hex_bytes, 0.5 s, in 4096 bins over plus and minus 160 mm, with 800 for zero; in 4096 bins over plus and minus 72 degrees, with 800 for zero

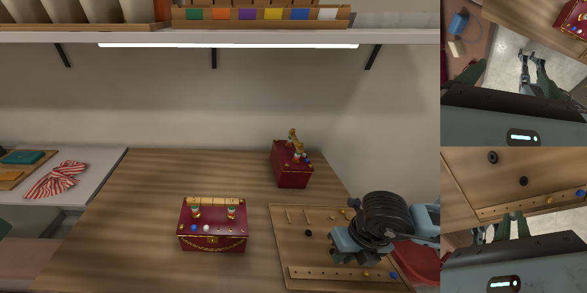R 326 524 192, 0 100 0, 100 0 -3, 15. L -326 203 97, 0 100 0, 99 0 12, 110. Base. Head -7 37. Camera 1408, 0 60 80, 100 0 0

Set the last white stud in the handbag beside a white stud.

8E527B636800800800FFF800800800800800800000800800800800800
